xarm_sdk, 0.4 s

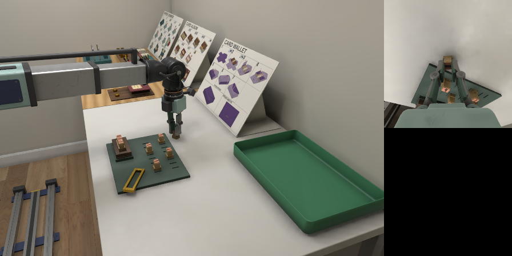R 174 -719 834, 0 0 -100, -85 -52 0, 15. Base. Camera -765 -445 1367, 83 -30 -47, -35 -94 -2
arm.set_servo_cartesian([173.9, -719.1, 833.9, -179.7, -0.1, -58.7])
arm.set_gripper_position(131)
base.move(0.0, 0.0, 0.0)

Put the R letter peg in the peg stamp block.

arm.set_servo_cartesian([165.7, -696.6, 886.9, -179.7, 0.0, -47.8])
arm.set_gripper_position(65)
